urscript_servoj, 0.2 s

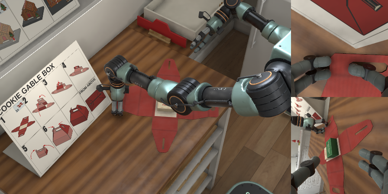R joints 23 11 74 70 -88 79, 569 -125 992, 14 85 -50, 27 -52 -81, 69, tips 0 -44 146, 12 42 146, -12 42 146. L joints 47 2 36 2 -82 125, 636 262 878, 0 0 -100, 60 -80 0, 26, tips 0 22 128, 12 -21 129, -12 -21 129. Torso joints 833. Base. Camera -205 1026 2280, 44 -48 -76, -74 -67 0
servoj([0.3947, 0.1991, 1.2893, 1.2199, -1.5398, 1.3705]) # right
rq_move(115) # right
set_thumb([0.000, -0.044, 0.146]) # right
set_index([0.012, 0.042, 0.146]) # right
set_middle([-0.012, 0.042, 0.146]) # right
servoj([0.8183, 0.0414, 0.6206, 0.0273, -1.4353, 2.1796]) # left
rq_move(203) # left
set_thumb([0.000, 0.022, 0.128]) # left
set_index([0.012, -0.021, 0.129]) # left
set_middle([-0.012, -0.021, 0.129]) # left
set_torso([0.833])
set_base([0.000, 0.000, 0.0000])

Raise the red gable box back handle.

servoj([0.3960, 0.1988, 1.2875, 1.2193, -1.5400, 1.3702]) # right
rq_move(114) # right
set_index([0.012, 0.043, 0.146]) # right
set_middle([-0.012, 0.043, 0.146]) # right
servoj([0.8207, 0.0411, 0.6103, 0.0270, -1.4297, 2.1823]) # left
rq_move(233) # left
set_thumb([0.000, 0.006, 0.120]) # left
set_index([0.012, -0.006, 0.123]) # left
set_middle([-0.012, -0.007, 0.123]) # left
set_base([0.000, 0.000, 0.0001])
